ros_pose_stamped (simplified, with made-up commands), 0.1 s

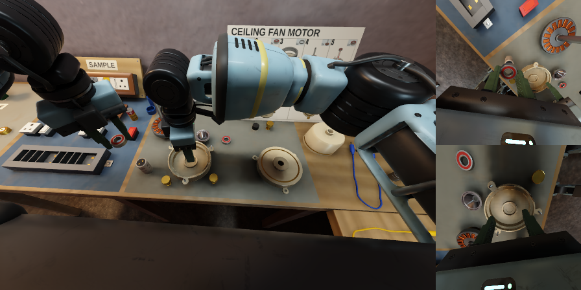R 423 99 902, 0 1 -100, -98 -21 -1, 58. L 393 257 972, 1 1 -100, 66 -75 0, 34. Base. Camera 202 6 1246, 57 4 -82, 6 -100 0
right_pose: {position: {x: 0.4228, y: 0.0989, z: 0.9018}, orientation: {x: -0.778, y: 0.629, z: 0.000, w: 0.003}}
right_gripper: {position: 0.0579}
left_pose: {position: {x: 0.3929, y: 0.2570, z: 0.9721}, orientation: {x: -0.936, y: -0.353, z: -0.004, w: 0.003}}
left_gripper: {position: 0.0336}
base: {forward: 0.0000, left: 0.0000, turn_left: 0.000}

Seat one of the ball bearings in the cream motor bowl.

right_pose: {position: {x: 0.4315, y: 0.0574, z: 0.9218}, orientation: {x: -0.783, y: 0.622, z: 0.000, w: 0.003}}
left_pose: {position: {x: 0.4006, y: 0.2144, z: 0.9601}, orientation: {x: -0.936, y: -0.353, z: -0.004, w: 0.002}}
left_gripper: {position: 0.0237}
base: {forward: 0.0000, left: 0.0002, turn_left: 0.000}
